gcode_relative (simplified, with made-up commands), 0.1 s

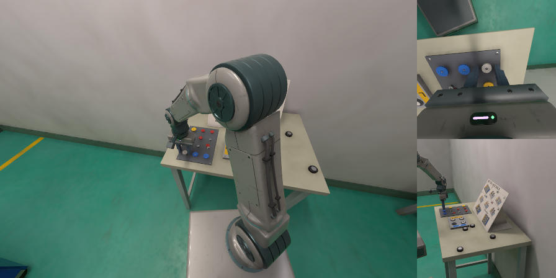R 425 249 31, 0 0 -100, 24 97 0, 36. Base. Camera 2 147 582, 67 -3 -74, -4 -100 0

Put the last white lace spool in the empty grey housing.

G91 G1 X0.0 Y0.0 Z0.0 A0.0 B0.0 C0.0 S18.1
